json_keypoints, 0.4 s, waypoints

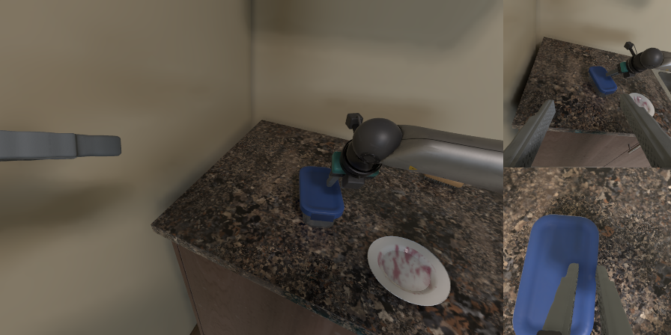R 465 -356 998, 50 -21 -84, -42 -91 -2, 21. L 340 70 1258, 49 -74 -46, -67 -66 35, 80. Camera 92 -26 1395, 76 -24 -61, -30 -95 0
{"right": {"points": [405.2, -330.7, 1099.2, 473.5, -337.4, 998.7, 456.6, -374.4, 997.9]}, "left": {"points": [280.5, 158.7, 1313.3, 306.5, 37.0, 1275.8, 373.0, 103.0, 1241.0]}}

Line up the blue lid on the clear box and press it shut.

{"right": {"points": [427.9, -304.2, 1097.7, 488.9, -308.8, 992.5, 471.9, -345.8, 992.1]}, "left": {"points": [280.9, 158.8, 1313.1, 306.9, 37.0, 1275.6, 373.4, 103.0, 1240.8]}}
